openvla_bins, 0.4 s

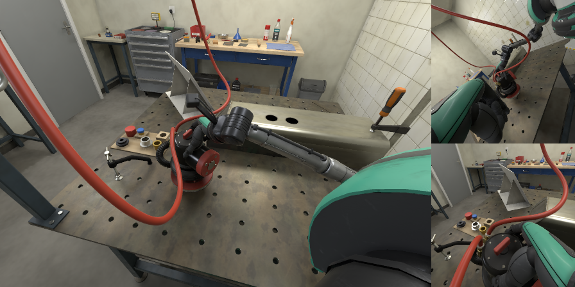R -86 -2 557, -65 55 52, 7 -64 77, 77, tips 7 3 123, 20 93 126, 4 97 125, -13 96 122, -27 88 109. L -380 104 223, 28 58 77, -75 63 -20, 0, tips 21 -44 80, 17 -46 124, 6 -44 74, -10 -40 66, -22 -38 60. Base. Head -32 38. Camera 564, 2 -77 -64

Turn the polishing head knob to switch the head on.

126 130 113 128 84 90 164 128 128 128 128 128 128 128 128 128 128 128 128 128 128 128 175 90 169 121 123 136 0 128 128 128 128 128 128 128 128 128 128 128 128 128 128 128 128 128 128 128 128
